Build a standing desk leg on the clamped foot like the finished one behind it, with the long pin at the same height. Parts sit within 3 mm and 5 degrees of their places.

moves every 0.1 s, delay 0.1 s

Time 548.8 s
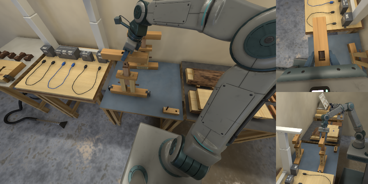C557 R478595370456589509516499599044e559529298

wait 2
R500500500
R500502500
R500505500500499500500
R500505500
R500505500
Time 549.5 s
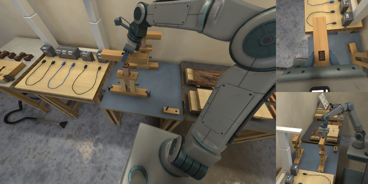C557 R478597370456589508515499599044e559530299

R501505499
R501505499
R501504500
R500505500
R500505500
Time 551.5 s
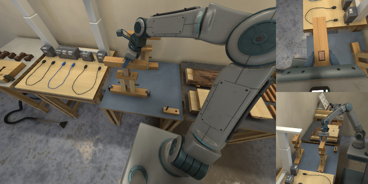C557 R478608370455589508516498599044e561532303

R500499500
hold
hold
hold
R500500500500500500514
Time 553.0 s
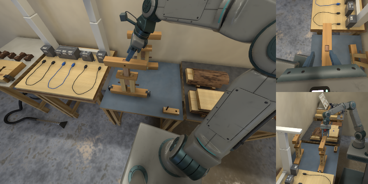C557 R486587362454589501499498600050e565527291

R512480483501481502500
R513482484501481503496
R513482485501481503500
R513482484502481503496
R514483483502481503500
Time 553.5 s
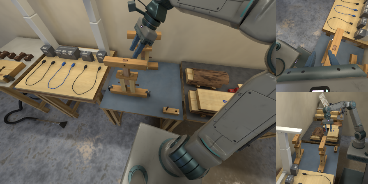C557 R493577353452587486464495593038e573529290

R517484482503481503500
R519487482503481503500
R520489481503482503500
R521493482503482503500
R523497481504481502500
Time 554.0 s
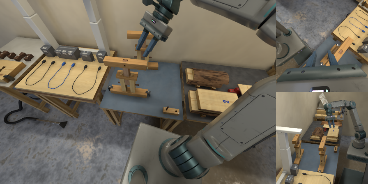C557 R503570344455585475435488575038e582532289

R524503482504481502500
R525507483504482502500
R525512485504482501500
R524516487505482500500
R523520488505481500500
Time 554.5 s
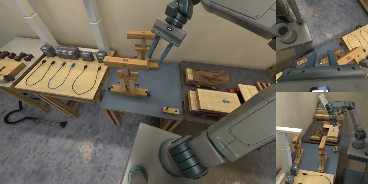C557 R516575335463587467414481547038e594538288

R523522489505481500500
R523524491505482499500
R521526493505482498500
R519529494504481498500
R518530495504481497500
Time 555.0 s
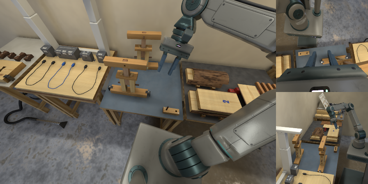C557 R529591331478590463402481509038e604547290

R517532496504482497500
R516533497504482497500
R515535498503482496500e507512509
R515537499503482495500
R513538500503482495500
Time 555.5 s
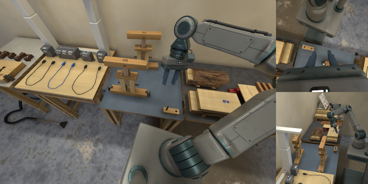C557 R537609329498593465404488475038e609554295

R513539502502482495500
R513540503501482494500
R512542502501482494500
R513545502501482494500
R513547502500483493500
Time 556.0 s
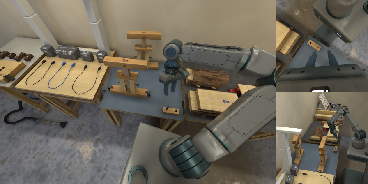C557 R544630330517593468415497447038e610563305

R512548501499486494500
R511547499500490496500
R509539497500495498500
R505527497500498499500
R502515498
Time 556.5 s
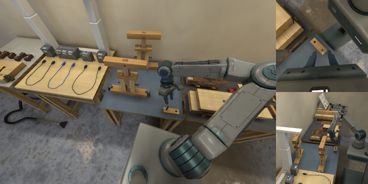C557 R549652330529591470425502434038e609572313

hold
hold
hold
hold
R501505499
R502511498
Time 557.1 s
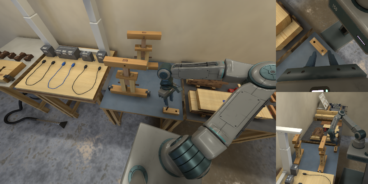C557 R549653330529591471425502434038e610573313

R503519497e505514504
R504524496
R503524495
R503519496
R502514498
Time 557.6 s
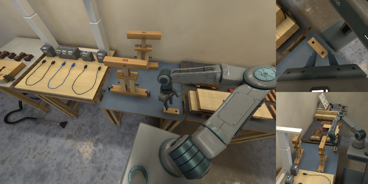C557 R551664328529591471425502434038e611580315

R502510498
R501505499
hold
R500500500
R500500500500500501462
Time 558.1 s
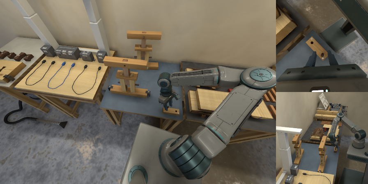C557 R552667327529591471425502434038e612581316

hold
hold
hold
hold
hold
R500492500
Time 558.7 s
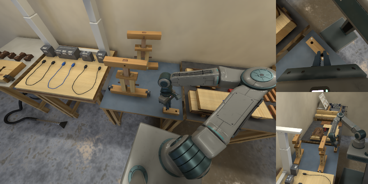C557 R552667327528591471425501434009e612581315

R500482500
R499469500e500482489
R497460500502501499500e498476487
R491455499507503497500e492467486
R484453498511506495500e485461487
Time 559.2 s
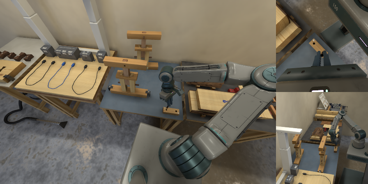C557 R550651327529592475424506435009e610570309

R478457498514507495500
R474462499515507495500
R471468500516508496500
R469473501517508496500
R468477502517507497500
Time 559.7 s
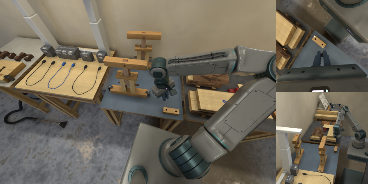C557 R534630327535594501417532454009e596549304

R467481503517506498500
R468484505517506499500
R468486505518506499500
R469488506518506500500
R470489506518506501500
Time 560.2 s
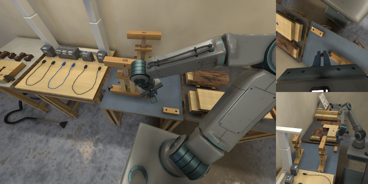C557 R517622329538589527414544476009e576535300

R471490506518505503500
R471491506518504503500
R473492505518504504500
R473491505518503505500e471488483
R475491504517503506500
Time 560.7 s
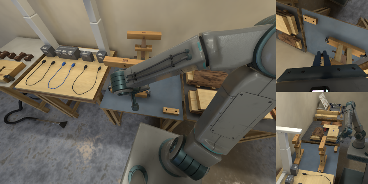C557 R503617332535579550410543496009e558526292

R476492504517503507500
R476492504517502507500
R477492503517501507500
R477492503517501508500
R478492502517501509500e481499494
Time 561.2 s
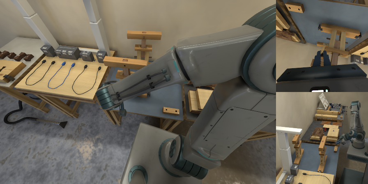C557 R489612334526562574404526511009e544522281

R479492502516501510500e484502504
R479492503516500510500e485503511
R477492505516499510500e484506517
R477492509515499510500e484509520
R483493518511500508500e489508519
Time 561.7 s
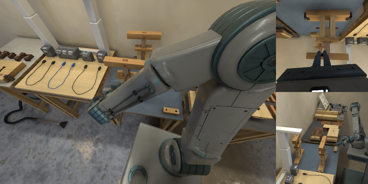C557 R478608336516545588401506515009e535524287

R491495524507500506500e496507517
R498498522504500503500
R502499516
R501499508
hold
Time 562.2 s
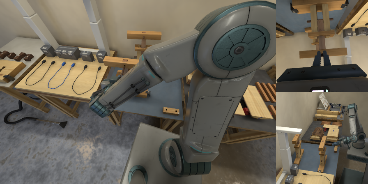C557 R476606345514539591401499515009e534526293

hold
hold
R501500500
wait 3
R500500497501500500500
R500500495503500500500
R500500497504500499500
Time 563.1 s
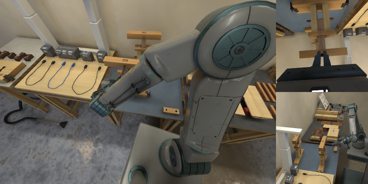C557 R476606344514538591401499515009e534526293

R500501500504500499500
hold
hold
hold
R500500502499500500509
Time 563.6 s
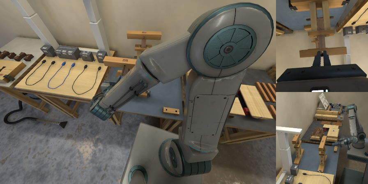C557 R476607344514534593401499515009e532527294

R501500504498500501500
R501500505497500501509
R501499505497499500500
R500500505498499500509
R501500505
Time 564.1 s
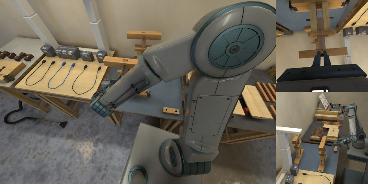C557 R476607347513538591401499514010e534527293

R501500506
R501500506
R502500506
R501500506
R501499506
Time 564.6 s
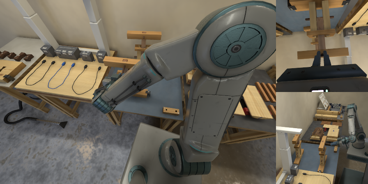C557 R476607350513538591401499514010e535527294

R501500505
R502500505
R501500506
R501500506
R501500506
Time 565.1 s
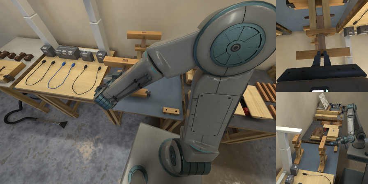C557 R477607353513538591401499514010e536527295

R501500505
R501500505
R501500506
R501499506
R501499506
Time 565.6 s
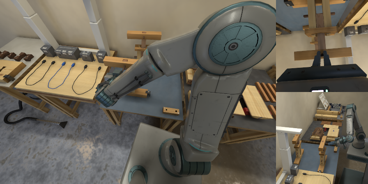C557 R477607356513538591401499514010e536528296

R501500505
R501500505
R501500504
hold
hold
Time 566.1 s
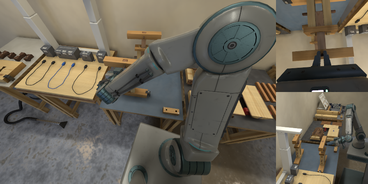C557 R478607358513538591401499514010e537528297

R501500503
R501499506499501500500
R501499507e503503506
R501500507500500500500
R502500507
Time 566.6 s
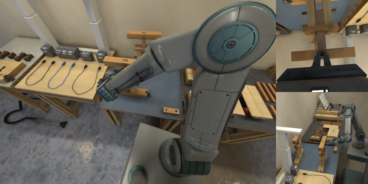C557 R478606361514539591401500515010e538529299

R501500507
hold
hold
hold
hold
hold
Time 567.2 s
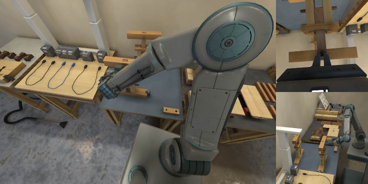C557 R478607363514539591401500515010e538529299

R501500500500500500514
hold
hold
hold
R499499497
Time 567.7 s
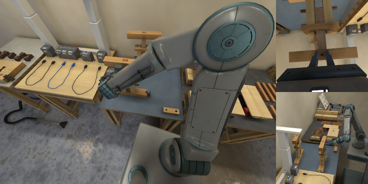C557 R479607363514539591401500515024e538529299

R499499493
R498498485500500500540
R496496477500500500540
R495495469500500500540
R494494462500500500540
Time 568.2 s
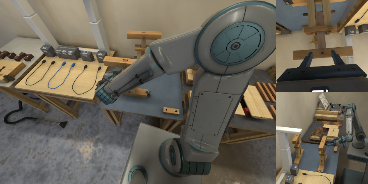C557 R477605353513539591401499515075e536526293

R494494461500500500535e494493482
R494494465e495495486
R495496473
R497497482
R499498490
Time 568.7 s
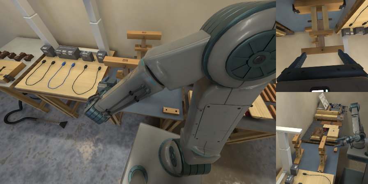C557 R474603337513539591401499514110e534524286

hold
hold
hold
R500500500
hold
